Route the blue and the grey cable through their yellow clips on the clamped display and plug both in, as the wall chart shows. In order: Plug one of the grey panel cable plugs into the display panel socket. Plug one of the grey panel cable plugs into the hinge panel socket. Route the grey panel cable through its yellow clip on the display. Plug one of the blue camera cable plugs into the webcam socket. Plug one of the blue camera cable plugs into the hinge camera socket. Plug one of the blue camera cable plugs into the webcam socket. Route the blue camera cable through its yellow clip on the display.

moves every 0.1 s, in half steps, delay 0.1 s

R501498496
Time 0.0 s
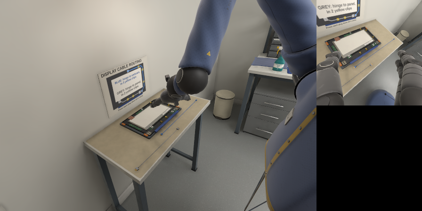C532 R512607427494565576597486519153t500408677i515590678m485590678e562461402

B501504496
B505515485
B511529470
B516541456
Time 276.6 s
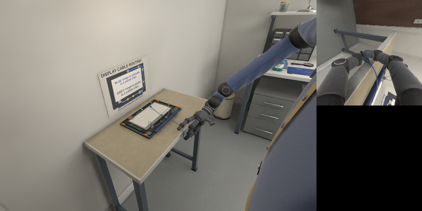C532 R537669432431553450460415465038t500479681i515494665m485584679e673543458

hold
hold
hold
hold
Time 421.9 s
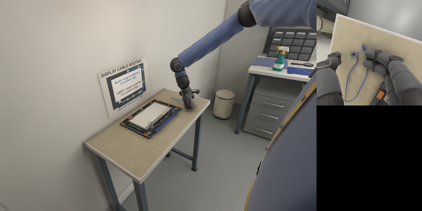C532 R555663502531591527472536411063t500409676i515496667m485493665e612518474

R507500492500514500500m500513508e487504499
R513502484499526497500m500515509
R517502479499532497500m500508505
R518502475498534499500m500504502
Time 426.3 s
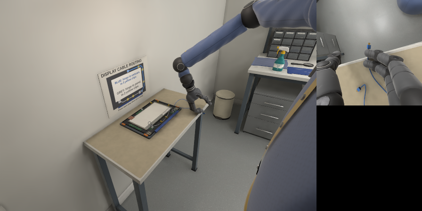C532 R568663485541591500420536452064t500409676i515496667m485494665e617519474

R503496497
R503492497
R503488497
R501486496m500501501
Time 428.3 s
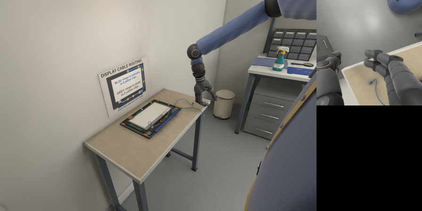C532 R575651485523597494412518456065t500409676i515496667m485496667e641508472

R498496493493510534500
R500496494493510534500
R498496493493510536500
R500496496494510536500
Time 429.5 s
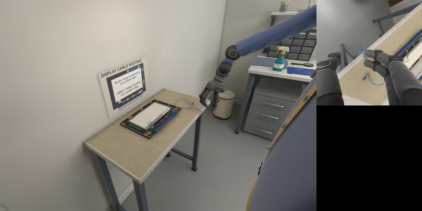C532 R573650483458589485414455476065t500409676i515496667m485496667e691515453

hold
hold
hold
Rt500512502i500509507m500520509
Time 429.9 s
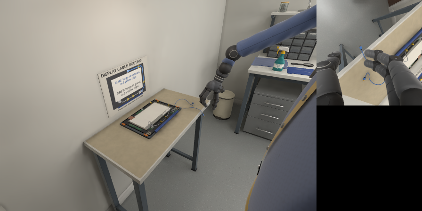C532 R573651483457589485414455476065t500409676i515496667m485496667e692515453

Rt500529507
Rt500529506i500509506m500520509
Rt500527503i500506505m500522507
Rt500518499i500504503m500522505
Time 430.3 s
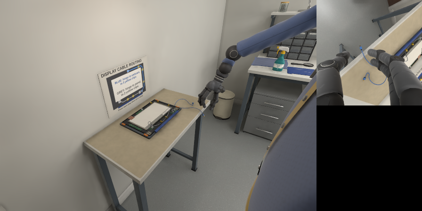C532 R573651483457589485414455476052t500436682i515505674m485516677e692515453

Rt500514498m500522504
Rt500513497m500523503
Rt500513496m500523501
Rm500523500
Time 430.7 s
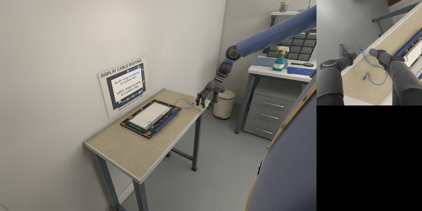C532 R573651483457589485414455476049t500455680i515508676m485543682e692515453

Rm500524498
Rm500523497
Rm500523495
Rt500486500i500490494m500494499
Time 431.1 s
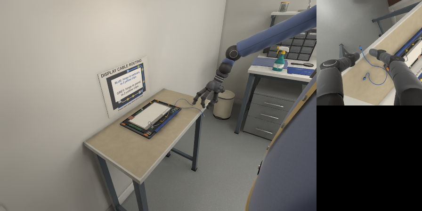C532 R573651483457589485414455476056t500462677i515508676m485571681e692515453

Rt500476500m500476503
Ri500491494m500477503
Ri500495495m500477501
Ri500497496m500477499
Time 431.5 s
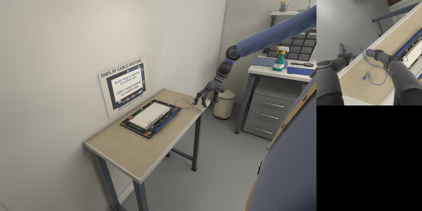C532 R573651483457589485414455476064t500440677i515499670m485555682e692515453

Rm500477498
Rm500477496
Rm500478495
Rm500478494
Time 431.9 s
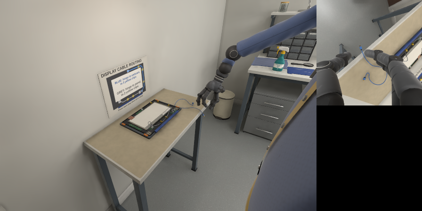C532 R573651483457589485414455476052t500438677i515496667m485528679e692515453

Rm500479492
Rm500480491
Rm500484493
hold
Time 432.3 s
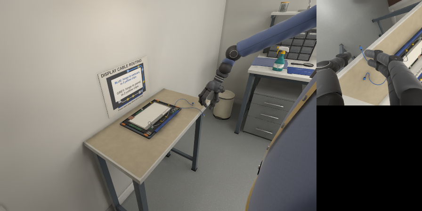C532 R573651483457589485414455476039t500438677i515496667m485503670e692515453

Rm500495498
hold
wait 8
R496500499504494489500e472494517
R493502502507488477500
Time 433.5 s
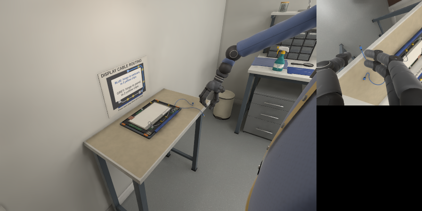C532 R573651483457589485414455476036t500438677i515496667m485496667e692515453

R488500504509484471500
R488502504510484469500
R490500503510484469500
R490500503508484469500
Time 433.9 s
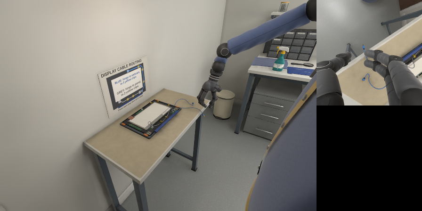C532 R572652484474596487411471466036t500438677i515496667m485496667e680513460

R492502503508484469500e403488540
R490502503510484469500
R490500503510484469500
R491502501510484469500
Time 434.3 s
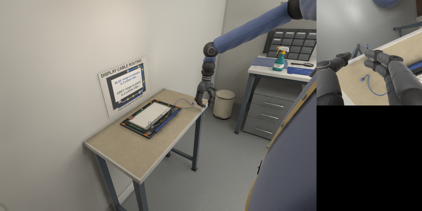C532 R571653485496599490411492454036t500438677i515496667m485496667e662511467

R491504501510484469500
R490504503510484469500
R490502503510484468500e381494520
R490504503510486469500
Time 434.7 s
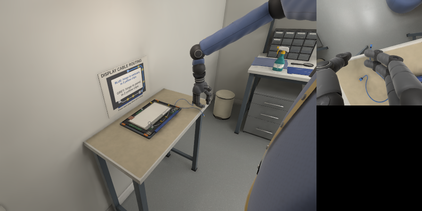C532 R569654486517599497418512444036t500438677i515496667m485496667e643510472

R489506502508486473500
R489514500507488477500
R493518502507490481500
R493522502505494487500
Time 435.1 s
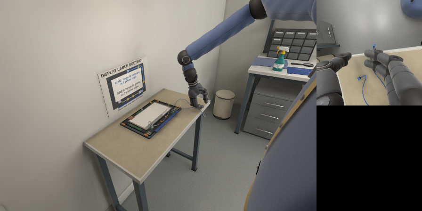C532 R567656487535594505427530438036t500438677i515496667m485496667e622510474

R496524500
R496522499
R498516499
R499512497
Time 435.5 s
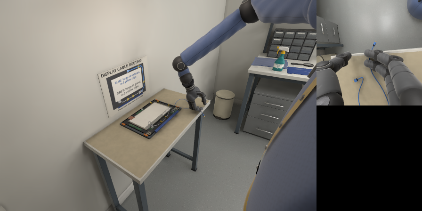C532 R567662488540591507431535437036t500438677i515496667m485496667e614514474

hold
R501500498
Rm500502502
Rm500503502
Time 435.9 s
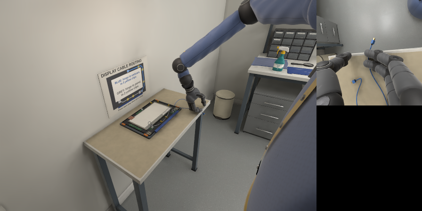C532 R566663488540591507431535437035t500438677i515496667m485494666e613515474

Rm500505503
Rm500506504
Rm500507505
Rm500508505
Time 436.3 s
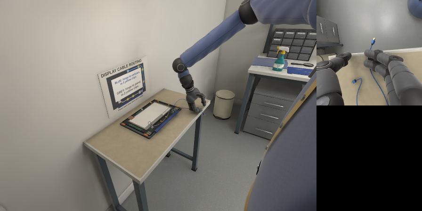C532 R566663488540591508431535437035t500438677i515496667m485495666e613515474

Rm500509506
R501500496501498498500m500508505
R503500497501488498500m500504503
R508502497500476500500m500503501
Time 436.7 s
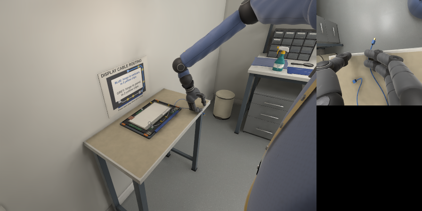C532 R566663488540591508431536437036t500438677i515496667m485496667e613515474

R512500496500468500500m500502501e506494500
R514500497500466500500e506492500
R512500496500466500500m500504503
R512500496500466500500
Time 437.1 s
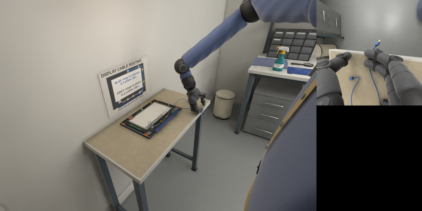C532 R568663489538591516446536424035t500438677i515496667m485495666e615512474

R513498499501466498500m500506505
R512500496501466498500m500508505e526508499
R512500496500466500500m500509506e542520497
R514500497500468500500m500508505e548520497
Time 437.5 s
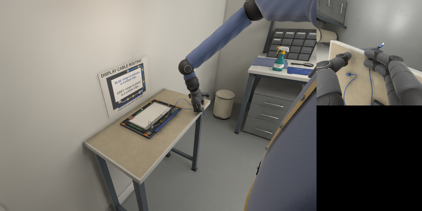C532 R570663489533591525466536413035t500438677i515496667m485495667e619511474

R512500496500478500500m500509505e527508497
Rm500509505e507504498
Rm500507503
Rm500503501
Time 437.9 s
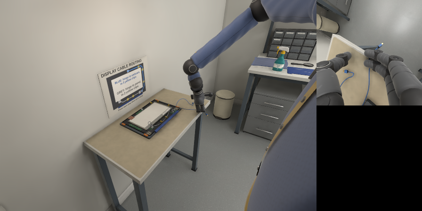C532 R571663489528591530480536409036t500438677i515496667m485496667e626512474

Rm500504502
Rm500504503
Rm500505504
Rm500506505
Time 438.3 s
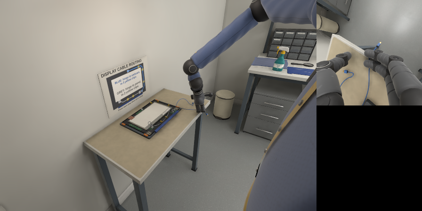C532 R571663489528591529480536409035t500438677i515496667m485495666e626513474

Rm500507505
Rm500508506
R501498498m500509506
R501496498
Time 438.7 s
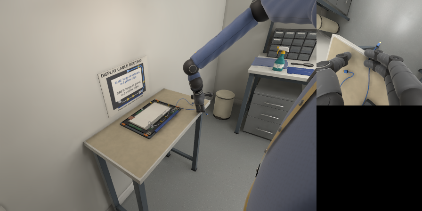C532 R571663489528591530480536409036t500438677i515496667m485495667e626513474

R501494498m500504502
R501492496m500501500
R501490496m500500499
R501488498m500499499
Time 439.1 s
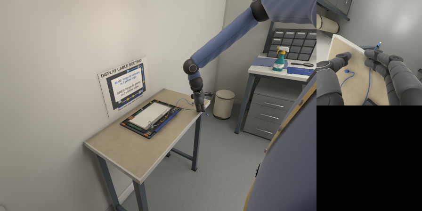C532 R571662489528591529480536409036t500438677i515496667m485497669e626512474

R497482497m500499499
R493476495
R488464491
R486456486
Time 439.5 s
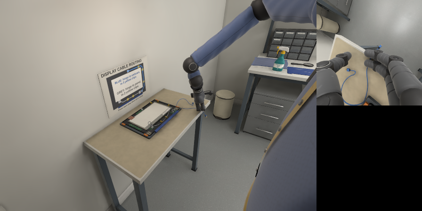C532 R571659489528591529480536409036t500438677i515496667m485496667e627511474

R489462485
R494476489
R498490493
R500494496
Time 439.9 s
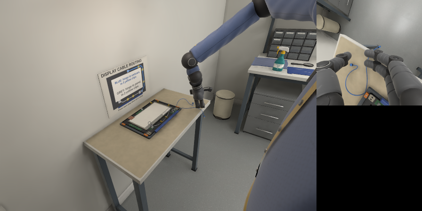C532 R568653487528591530480536409036t500438677i515496667m485496667e627508474

hold
hold
R502496494501510509500
R505494493502520518500e546500496
